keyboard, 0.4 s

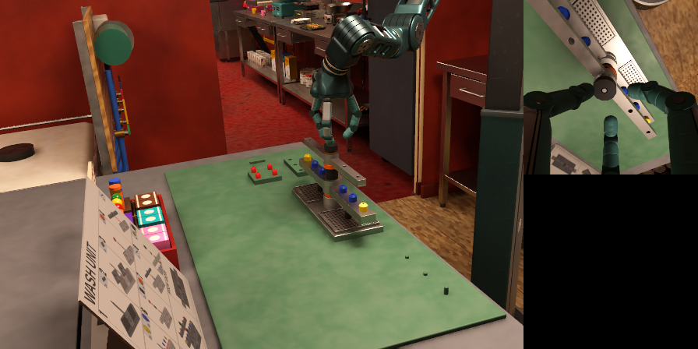R 135 395 1222, 0 100 0, 63 0 -77, 46, tips 0 -31 153, 27 16 152, -27 16 153. Base. Camera 1487, -3 37 93, 100 9 0

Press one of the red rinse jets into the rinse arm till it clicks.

> s1 B 19 1 8.6
